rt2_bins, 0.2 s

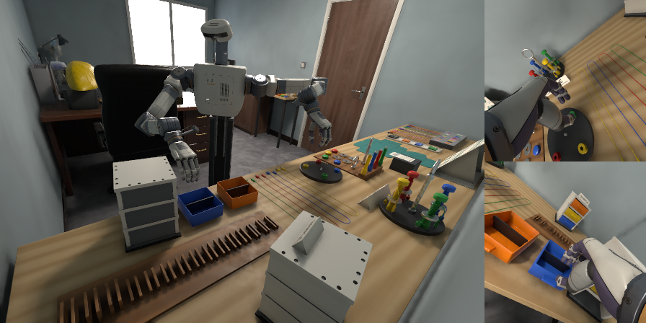R 675 -12 884, 23 20 -95, 71 63 31, 30, tips 15 24 124, 21 69 125, 5 69 125, -12 70 122, -28 72 109. L 434 502 981, 4 2 -100, -73 -68 -4, 30, tips 15 -24 124, 23 -69 125, 6 -69 125, -10 -40 66, -21 -39 60. Base. Camera 1374 176 1314, -90 0 -44, -5 100 8

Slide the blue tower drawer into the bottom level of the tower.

0 133 127 113 128 128 128 174 128 128 128 128 128 128 128 128 128 128 128 128 128 128 128 128 128 128 128 128 128 174 128 128 128 128 128 128 128 128 128 128 128 128 128 128 128 128 128 128
